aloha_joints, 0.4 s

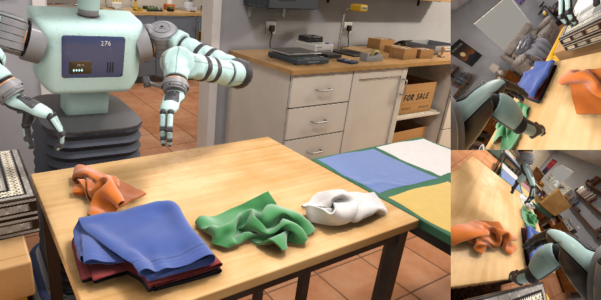R joints 108 84 -106 110 126 -32 -12, 524 -179 956, 4 5 -100, 61 79 7, 49, tips 13 9 105, 18 70 106, 3 70 105. L joints 75 47 -53 109 72 -84 70, 565 87 949, 14 -7 -99, -87 47 -16, 60, tips 13 -3 105, 18 -75 106, 3 -76 105. Torso joints 192. Base. Camera 1452 -302 1311, -79 49 -37, 51 86 6
[1.318, 0.827, -0.923, 1.898, 1.257, -1.464, 1.221, 0.75, 0.013, -0.003, 0.105, 0.018, -0.075, 0.106, 0.003, -0.076, 0.105, 1.889, 1.465, -1.848, 1.925, 2.195, -0.557, -0.203, 0.60, 0.013, 0.009, 0.105, 0.018, 0.070, 0.106, 0.003, 0.070, 0.105, 0.192, 0.000, 0.000, 0.000]

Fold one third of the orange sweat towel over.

[1.346, 0.695, -1.014, 1.873, 1.203, -1.708, 1.611, 0.65, 0.013, -0.007, 0.105, 0.018, -0.071, 0.106, 0.003, -0.072, 0.105, 1.898, 1.300, -1.912, 1.837, 2.023, -0.456, -0.013, 0.52, 0.013, 0.015, 0.104, 0.018, 0.066, 0.105, 0.003, 0.067, 0.105, 0.192, 0.000, 0.000, 0.000]
